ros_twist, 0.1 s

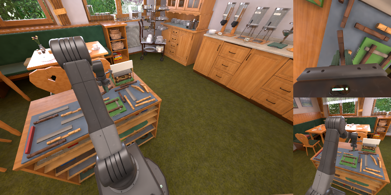R 647 -108 837, 0 0 -100, -90 -43 0, 15. Base. Camera -98 -44 1402, 61 -38 -70, -53 -85 0

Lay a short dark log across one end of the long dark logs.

twist: {linear: {x: -0.096, y: 0.060, z: 0.013}, angular: {x: 0.02, y: 0.03, z: 0.72}}
gripper: {position: 0.009}
cmd_vel: {linear: {x: 0.000, y: 0.000}, angular: {z: 0.00}}
